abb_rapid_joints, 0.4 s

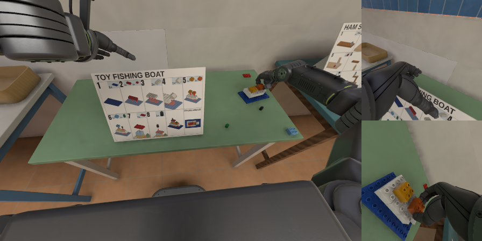R joints 78 63 -91 64 76 -37 -12, 626 -519 69, 10 -35 -93, 97 24 1, 26, tips 13 21 104, 20 59 105, 6 59 105, -9 35 47, -18 35 42. L joints 146 48 -118 135 68 -72 153, 477 125 364, 53 -51 -67, -69 -73 1, 81, tips 13 10 103, 18 -89 104, 3 -89 105, -11 -90 102, -24 -88 86. Torso joints 613. Base. Camera 122 -7 533, 56 -5 -83, -10 -100 0
T_ROB_R: MoveAbsJ [78.0,62.9,-90.5,64.1,75.8,-36.7,-11.6], vmax, fine, tool0;
T_ROB_R: g_MoveTo 25.7;
T_ROB_R: Set_thumb [12.9,20.6,104.3];
T_ROB_R: Set_index [19.5,59.0,105.1];
T_ROB_R: Set_middle [5.8,58.7,105.3];
T_ROB_R: Set_ring [-8.9,35.4,46.9];
T_ROB_R: Set_little [-18.4,35.1,42.4];
T_ROB_L: MoveAbsJ [145.8,48.3,-117.8,134.9,68.1,-72.4,153.5], vmax, fine, tool0;
T_ROB_L: g_MoveTo 80.6;
T_ROB_L: Set_thumb [12.6,10.3,103.3];
T_ROB_L: Set_index [17.7,-89.0,104.3];
T_ROB_L: Set_middle [3.3,-89.5,105.3];
T_ROB_L: Set_ring [-10.5,-90.1,102.1];
T_ROB_L: Set_little [-23.7,-87.9,85.7];
Set_torso [613.1];
Set_base [0.0,0.0,0.0];

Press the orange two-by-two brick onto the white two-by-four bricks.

T_ROB_R: MoveAbsJ [77.8,63.6,-90.6,65.4,75.0,-36.6,-10.6], vmax, fine, tool0;
T_ROB_R: g_MoveTo 11.0;
T_ROB_R: Set_thumb [15.6,49.9,92.2];
T_ROB_R: Set_index [17.9,44.6,100.9];
T_ROB_R: Set_middle [4.8,42.0,98.4];
T_ROB_R: Set_ring [-8.6,35.1,47.1];
T_ROB_R: Set_little [-18.1,35.1,42.3];
T_ROB_L: MoveAbsJ [145.8,48.2,-117.7,134.9,68.2,-72.4,153.5], vmax, fine, tool0;
